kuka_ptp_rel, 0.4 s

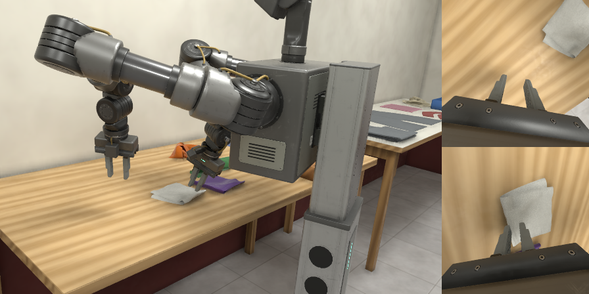R joints 102 -22 -118 132 -77 -23 -26, 332 -10 849, 36 0 -93, 93 -2 36, 18. L joints 112 36 -120 123 -56 1 104, 468 203 921, 10 -18 -98, -94 -34 -4, 37. Torso joints 701. Base. Camera -280 1061 1346, 42 -86 -28, -89 -46 7

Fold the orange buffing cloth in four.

R: PTP_REL {A1 5.09, A2 11.68, A3 1.14, A4 4.35, A5 6.84, A6 4.76, A7 -3.04}
R: GRIP(24.2)
L: PTP_REL {A1 -0.07, A2 0.14, A3 -0.05, A4 0.01, A5 0.06, A6 -0.08, A7 -0.14}
